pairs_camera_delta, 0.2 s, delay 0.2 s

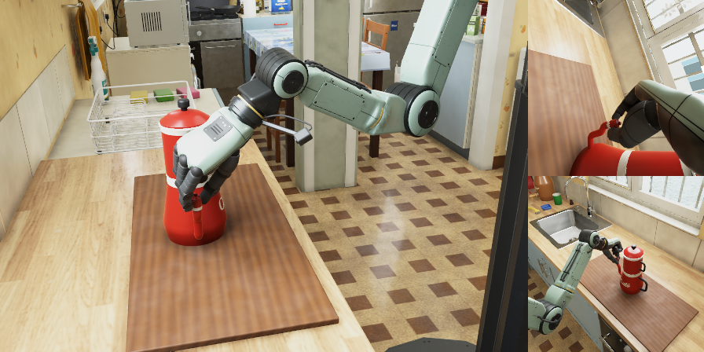R -117 41 926, -31 74 60, -72 24 -66, 6, tips 17 39 148, 21 74 149, 8 54 76, -14 52 67. Camera 538, -4 -92 -40

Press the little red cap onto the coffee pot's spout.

position x=+0 y=+0 z=+0 grip=+10 thumb thumb_x=+1 thumb_y=-8 thumb_z=+0 index index_x=-1 index_y=+7 index_z=+0 middle middle_x=+0 middle_y=-1 middle_z=+9 ring ring_x=+0 ring_y=-4 ring_z=+10
